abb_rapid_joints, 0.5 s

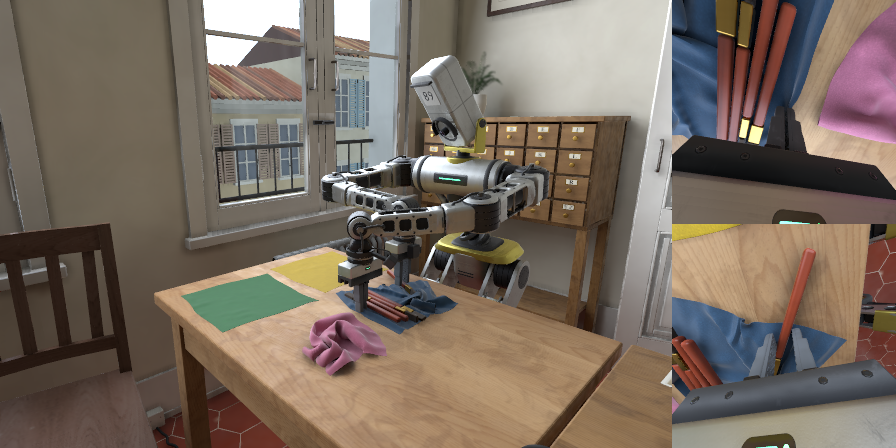R joints 84 15 -95 107 82 -86 3, 349 5 762, 1 -1 -100, -100 0 -1, 24. L joints 83 5 -90 51 85 -86 -45, 553 33 756, -2 1 -100, 100 -3 -2, 2. Torso joints 275. Base. Camera 1269 690 1210, -67 -70 -24, -72 69 -1
T_ROB_R: MoveAbsJ [84.0,15.0,-95.2,107.1,82.0,-86.1,2.7], vmax, fine, tool0;
T_ROB_R: g_MoveTo 23.6;
T_ROB_L: MoveAbsJ [82.8,4.5,-89.9,51.1,84.9,-86.2,-44.9], vmax, fine, tool0;
T_ROB_L: g_MoveTo 1.9;
Set_torso [275.1];
Set_base [0.0,0.0,0.0];

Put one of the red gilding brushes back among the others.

T_ROB_R: MoveAbsJ [83.8,14.9,-95.0,106.9,82.8,-86.1,1.1], vmax, fine, tool0;
T_ROB_R: g_MoveTo 8.5;
T_ROB_L: MoveAbsJ [82.9,4.6,-89.8,51.3,84.6,-85.6,-44.6], vmax, fine, tool0;
T_ROB_L: g_MoveTo 0.0;
Set_base [0.2,0.0,0.0];
